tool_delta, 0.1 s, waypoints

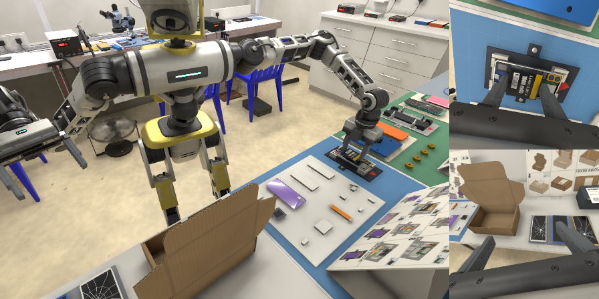R -350 358 364, 65 52 -55, -62 -5 -78, 110. L 469 564 703, 0 100 0, 60 0 -80, 56. Base. Camera 609, 0 62 79, 100 0 0

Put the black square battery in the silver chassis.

L500499501500500500498 B500500500
